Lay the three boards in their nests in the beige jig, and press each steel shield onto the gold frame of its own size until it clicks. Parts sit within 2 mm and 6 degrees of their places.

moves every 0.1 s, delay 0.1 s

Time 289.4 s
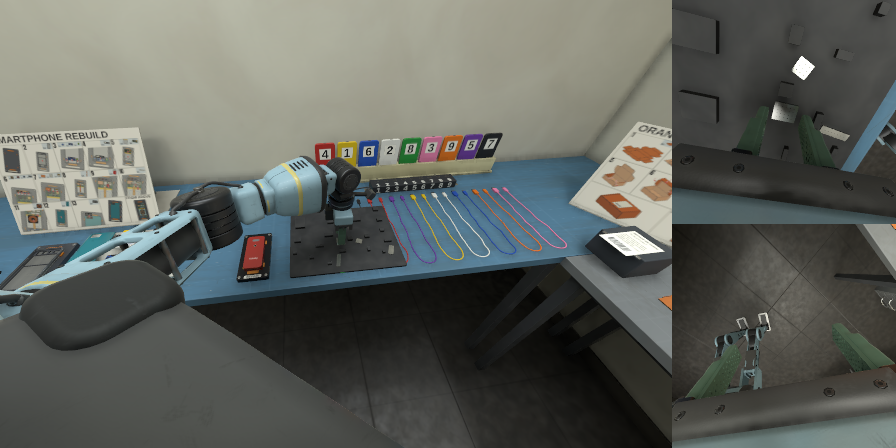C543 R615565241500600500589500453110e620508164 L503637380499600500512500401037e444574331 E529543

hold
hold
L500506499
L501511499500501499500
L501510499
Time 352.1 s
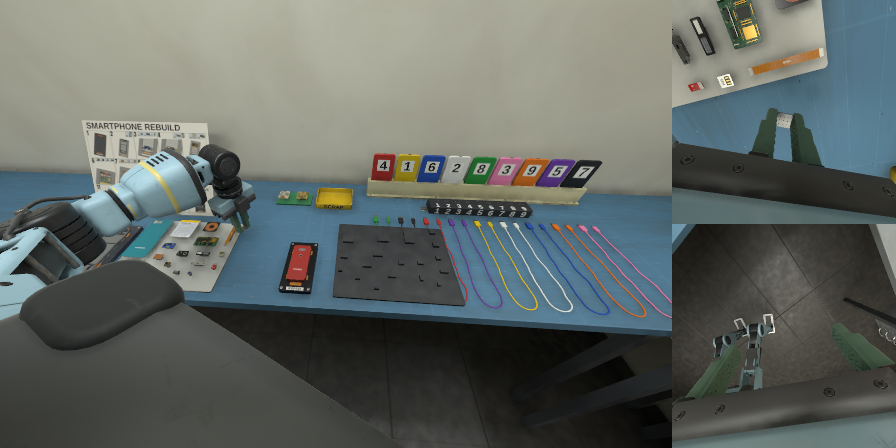C543 R615565241500600500589500453110e621508162 L431629380499600500552501586017e393571314 E529543

B502539526
B502539526
B502539526
B502540526
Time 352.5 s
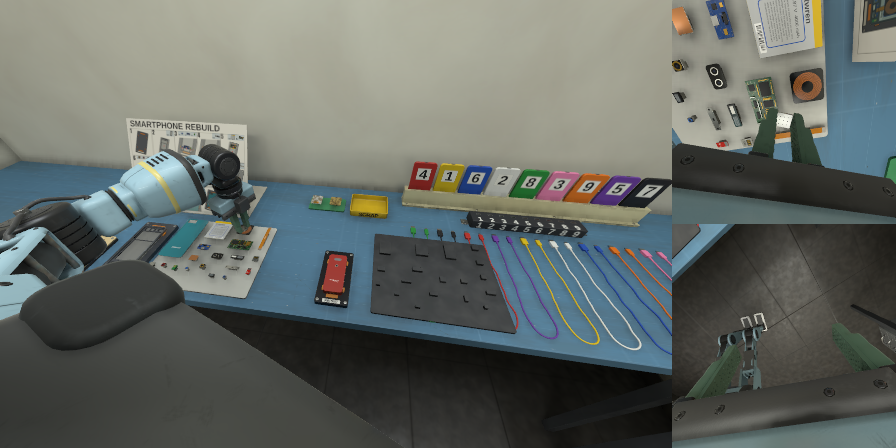C543 R615565241500600500589500453110e621508161 L431629380499600500552501586017e394571314 E529543

B502541527
B502541527
B502540527
B502540527
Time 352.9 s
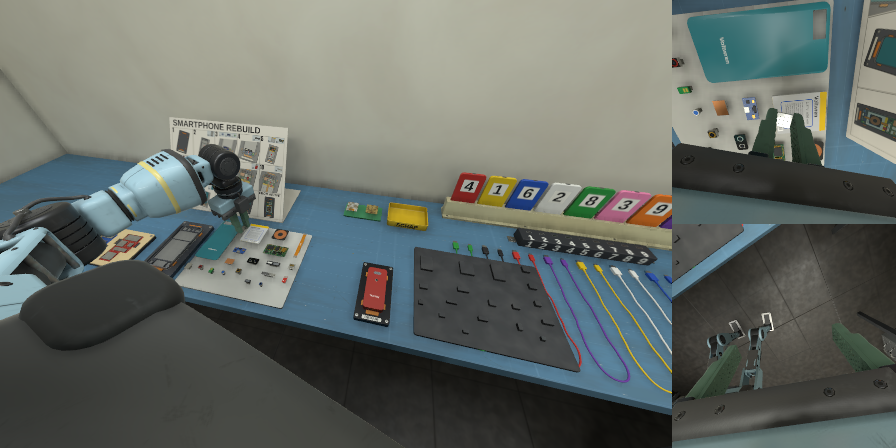C543 R615565241500600500589500453110e622508161 L431629380499600500552501586017e394571314 E529543

B502540527
B503539526
B503538525
B502538525
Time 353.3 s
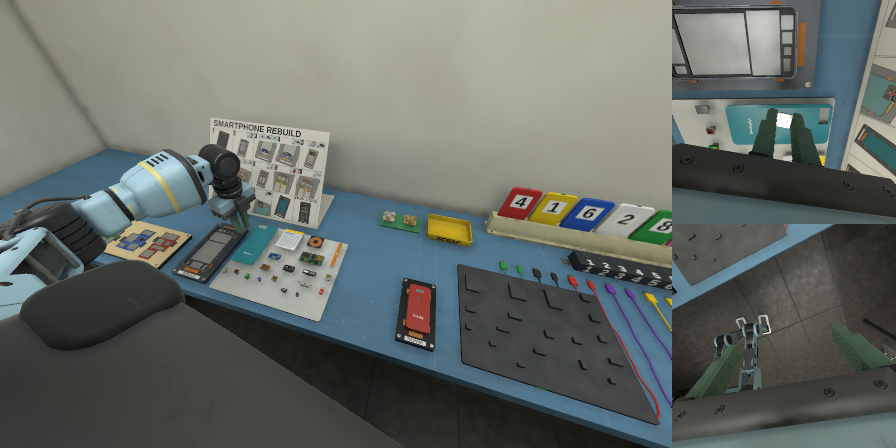C543 R615565241500600500589500453110e621508161 L431629380499600500552500586017e394571314 E529543

B502537524
B502536524
B502534523
B501533522
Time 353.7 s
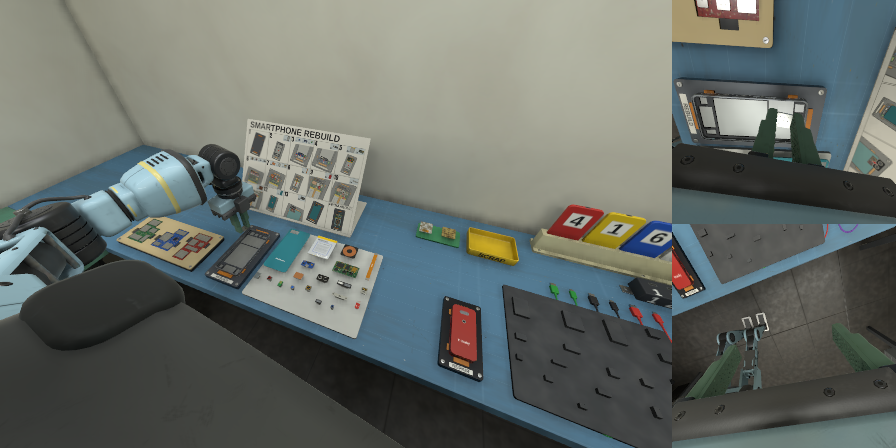C543 R615565241500600500589500453110e621508162 L431629380499600500552500586017e394571314 E529543

B501531520
B502529519
B502528519
B502526518
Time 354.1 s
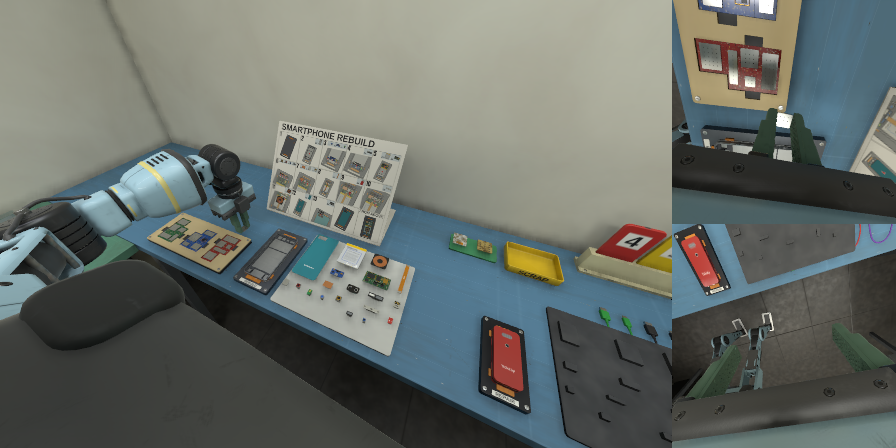C543 R615565241500600500588500453110e621508162 L431629380499600500552500586017e393571315 E529543

B502524516
B501522514
B501520513
B501517512
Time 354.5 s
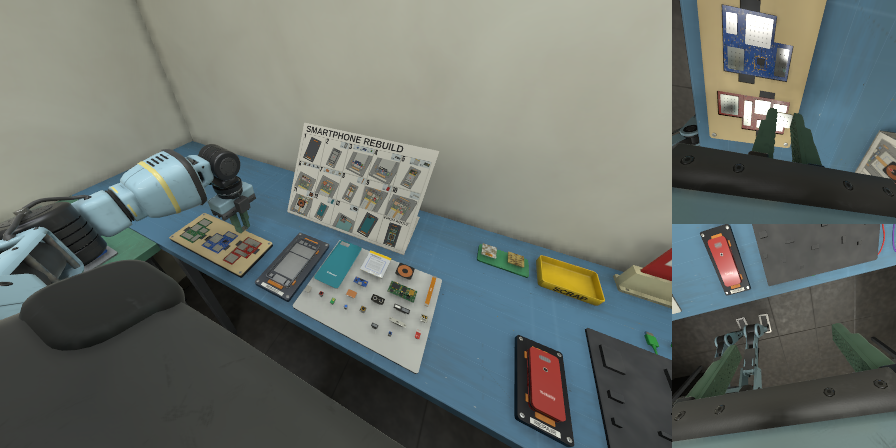C543 R615565241500600500589500453110e621508163 L431629380499600500552501586017e392571314 E529543

B501515510
B501513508
B501510507
B501508505
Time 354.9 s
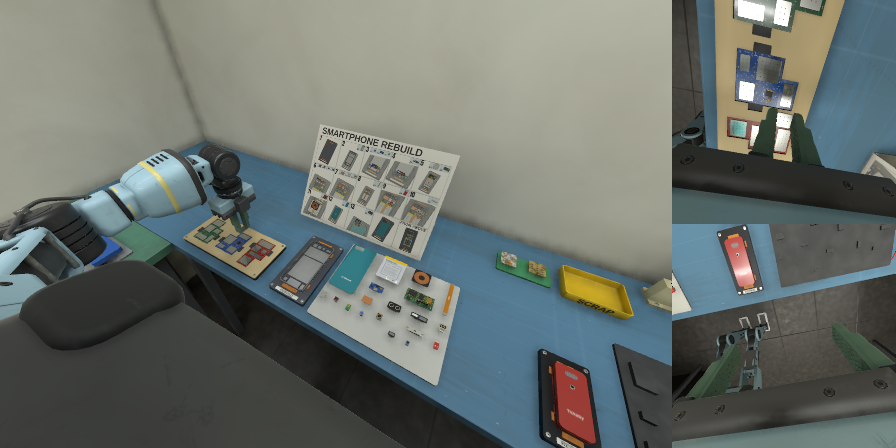C543 R615565241500600500589500453110e620508163 L431629380499600500552501586017e392571314 E529543

B500505503
B500503502
hold
hold
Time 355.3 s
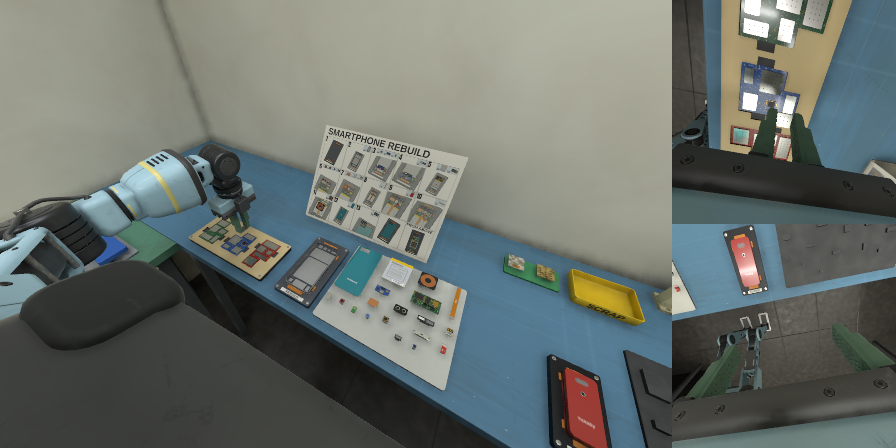C543 R615565241500600500589500453110e620508164 L431629380499600500552501586017e391571315 E529543

hold
L499507497
L498514493500499500500
L497519490
L497519491
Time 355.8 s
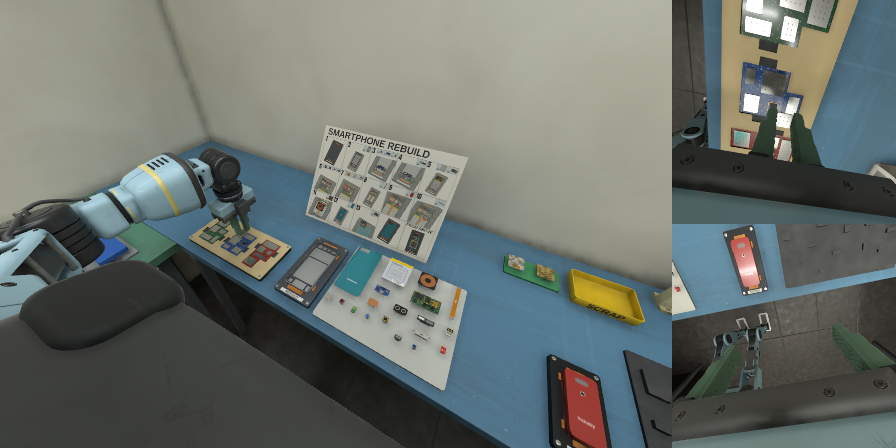C543 R615565241500600500589500453110e620508164 L431632379499600500551501586017e390571314 E529543

L498515493499499499500
L499509496
L500504498
L500501499
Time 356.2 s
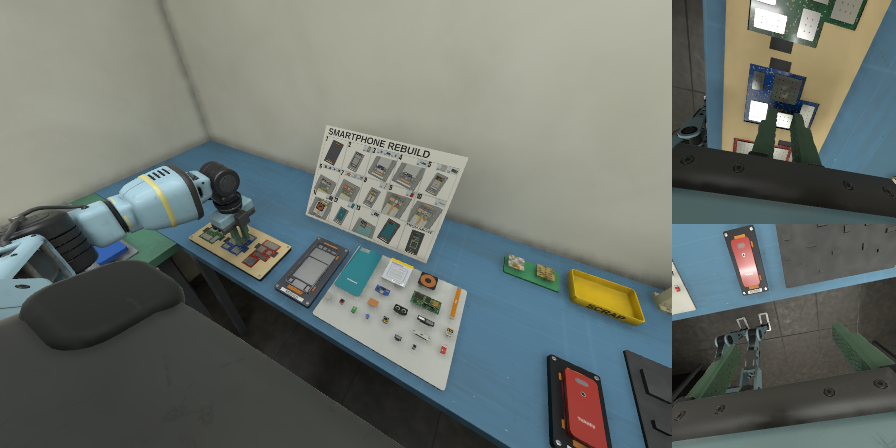C543 R615565241500600500589500453110e620508164 L430638376500600499550501587017e389573312 E529543

hold
hold
hold
L500502500500500501500
L500504500
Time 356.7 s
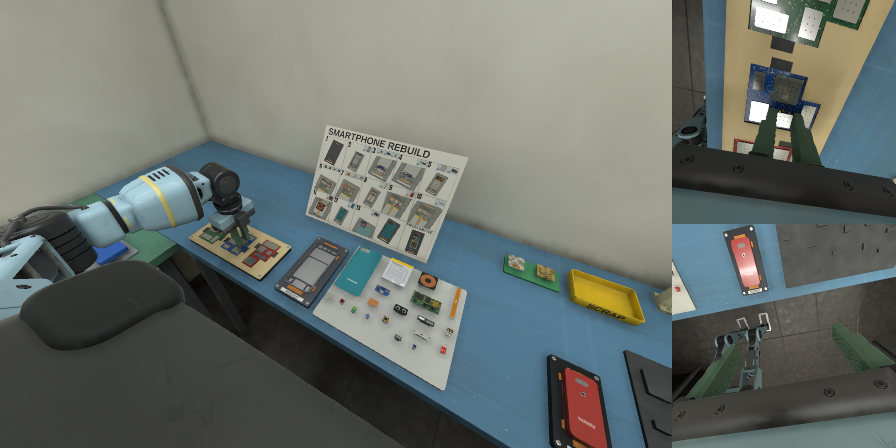C543 R615565241500600500589500453110e620508164 L430638375500600499550501587017e388573312 E529543

hold
hold
L500501500
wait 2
L500500500
L500500500500500500510
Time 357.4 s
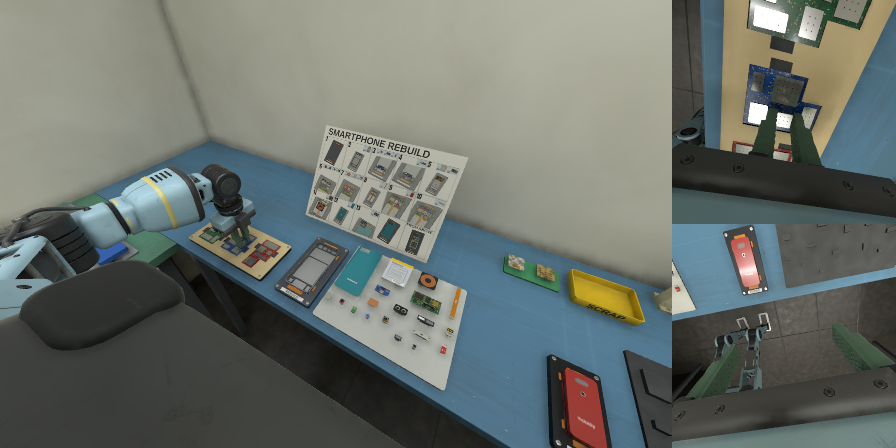C543 R615565241500600500589500453110e620508164 L430640375499600499550501587017e389573312 E529543

L500500500500500500504
hold
hold
L500499500
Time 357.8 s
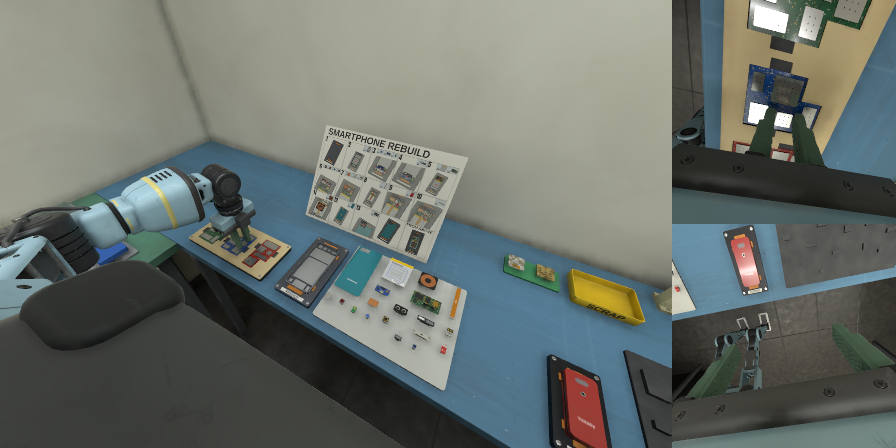C543 R615565241500600500589500453110e620508164 L430640375499600499550501587021e389573312 E529543

L500496500
L500496500
L500498500
hold
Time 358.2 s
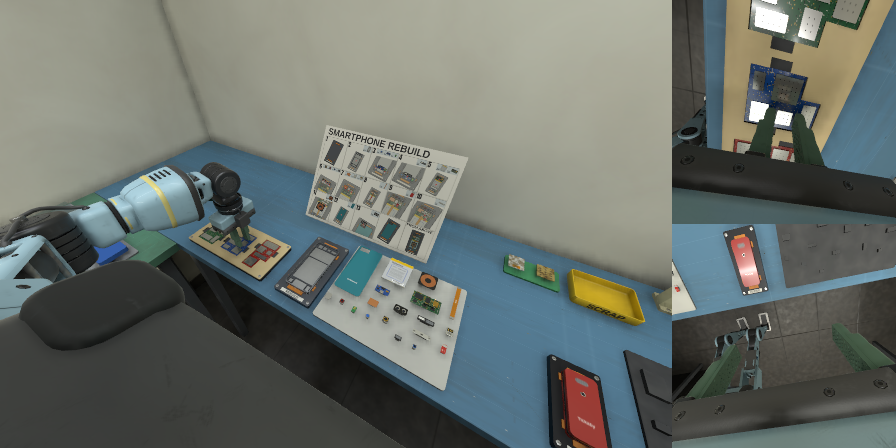C543 R615565241500600500589500453110e620508164 L430638375499600499550501587021e389573312 E529543

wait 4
L499500501
hold
hold
hold
L501500500500500500478
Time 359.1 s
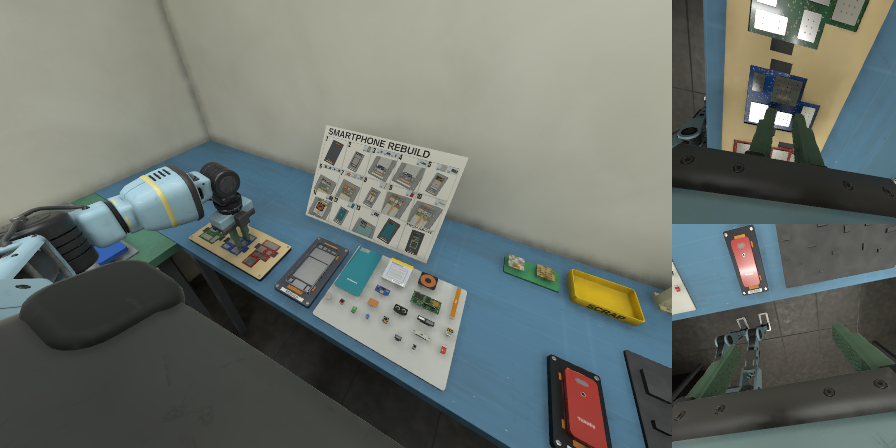C543 R615565241500600500589500453110e620508164 L430638376499600499550501587021e389573312 E529543

hold
L500500500
hold
L500502499
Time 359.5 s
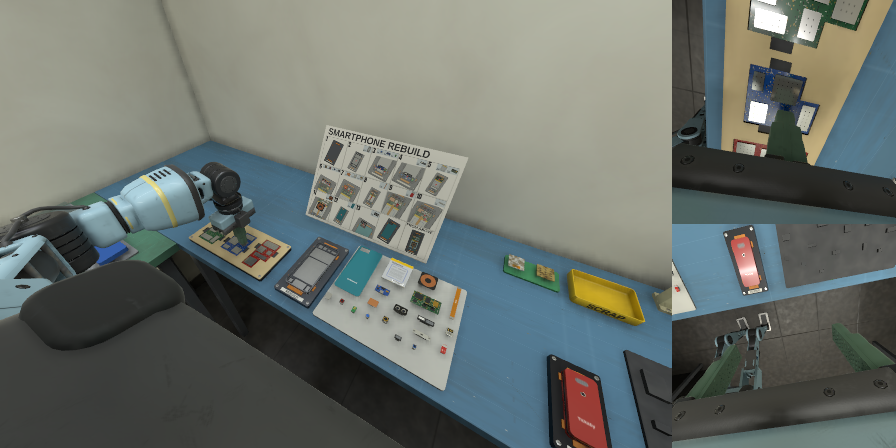C543 R615565241500600500589500453110e620508164 L430638376499600499550501587000e389573312 E529543

L501505499
L501509499
L501513500
L501516499
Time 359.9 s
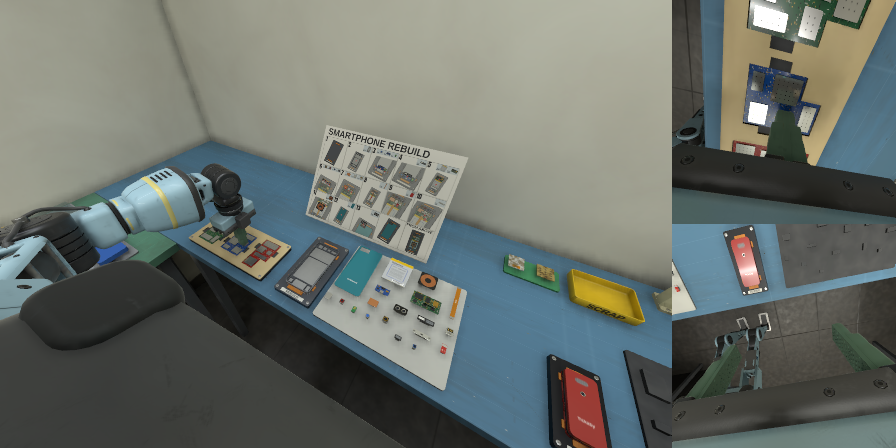C543 R615565241500600500589500453110e620508164 L430639376499600499550501587000e389573312 E529543

hold
L501509499
L501499499
L499484500
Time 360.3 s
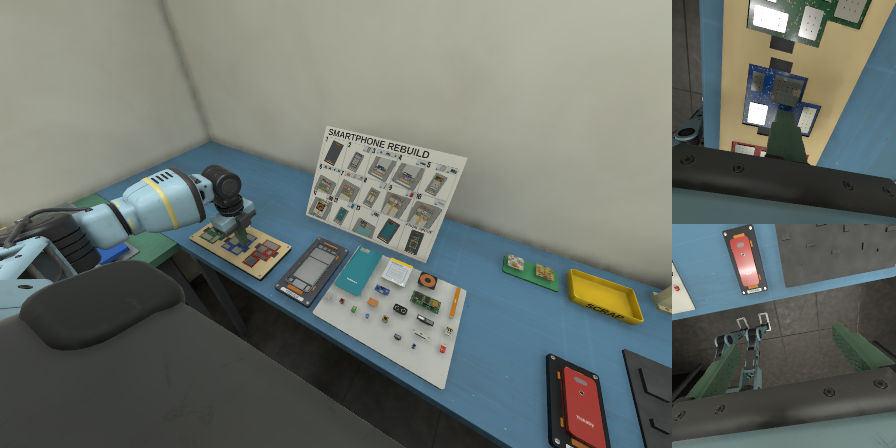C543 R615566241500600500589500453110e620508165 L430640376499600500550501587000e389574312 E529543

L496467503
L495467503
L498484501
L500497500
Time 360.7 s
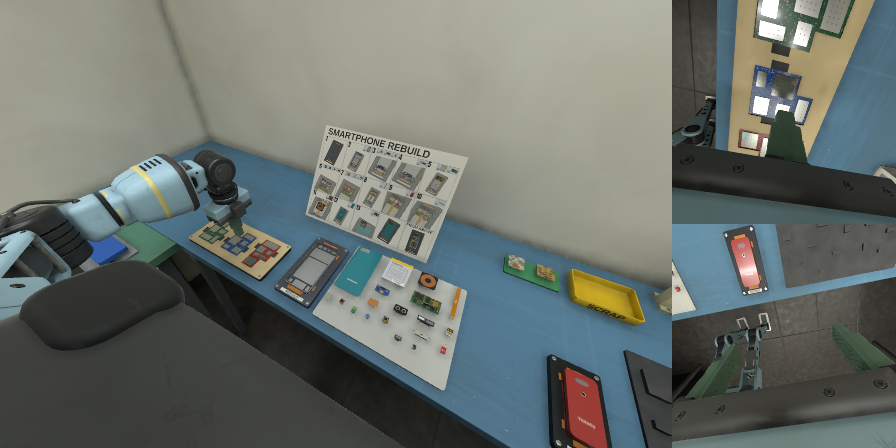C543 R615565241500600501589500453110e620508164 L429630376499600499550501587000e387570312 E529543

hold
hold
L503492501500500500540
L508483502500500500540
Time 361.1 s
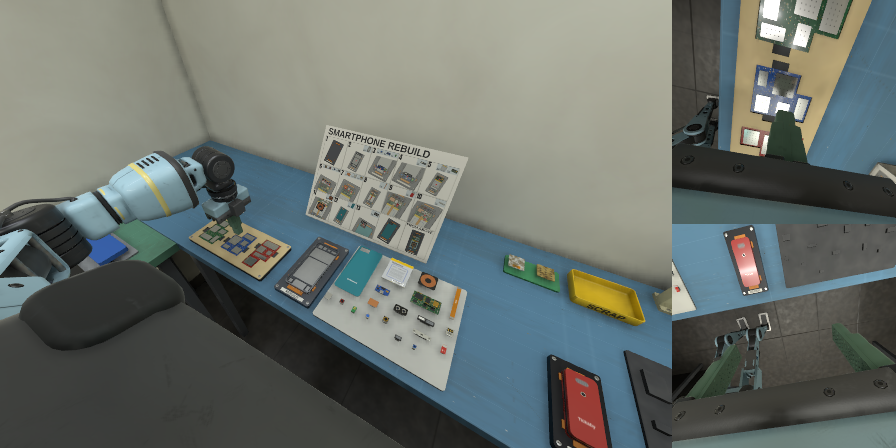C543 R615565241500600500589500453110e620508164 L429629376499600499550501587000e387570312 E529543

L513473503500500500540
L516467502500500500540
L516466502500500500540
L513471502500500500540e509493509
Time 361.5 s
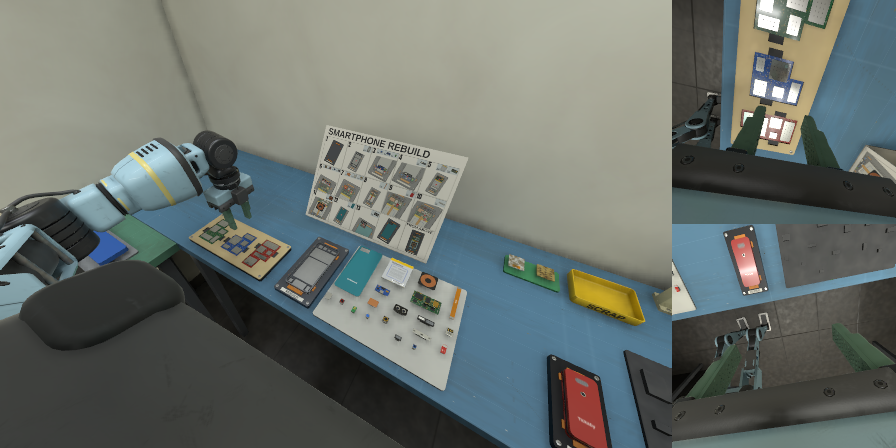C543 R615565241500600500589500453110e620508164 L434618377499600499550501587051e390568315 E529543

L509481502500500500540
L505489501500500500530
hold
hold
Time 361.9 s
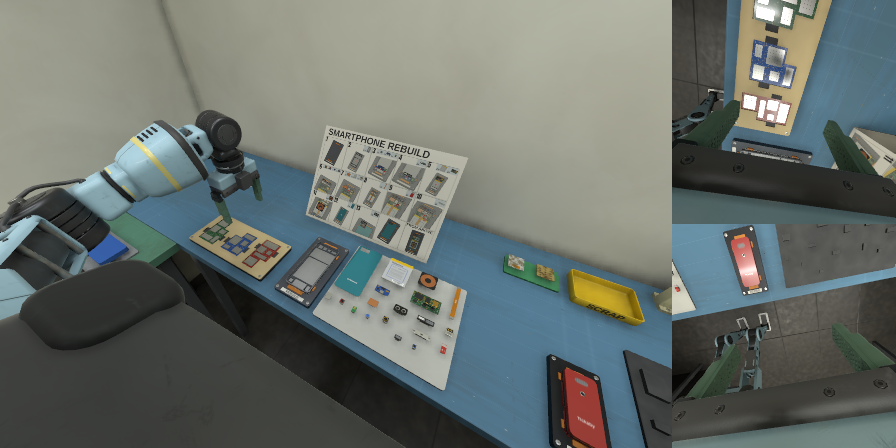C543 R615565241500600500589500453110e620508164 L438609378499600499550501587108e393567318 E529543

L500500500
hold
hold
hold
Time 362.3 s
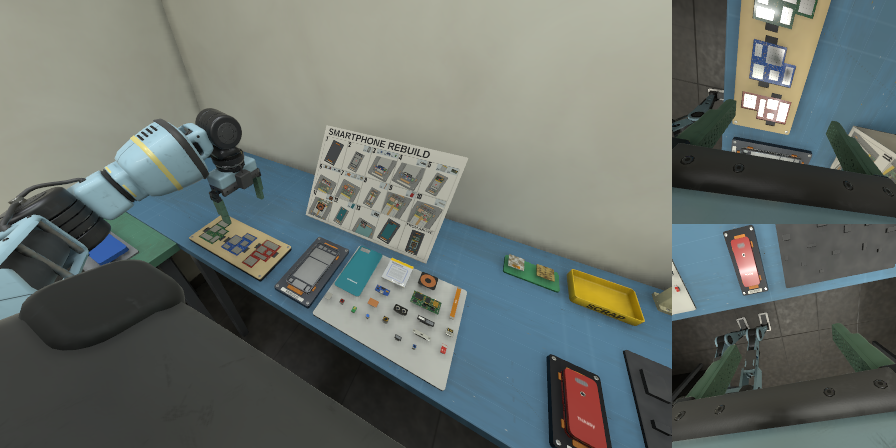C543 R615565241500600500589500453110e620508164 L438609378499600499550501587109e393567318 E529543

hold
hold
hold
hold
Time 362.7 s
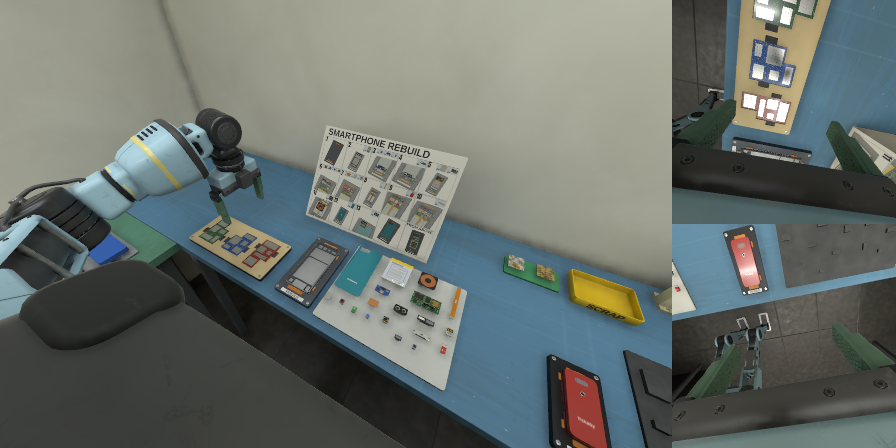C543 R615565241500600500589500453110e620508164 L438609378499600499550501587109e393567318 E529543

done
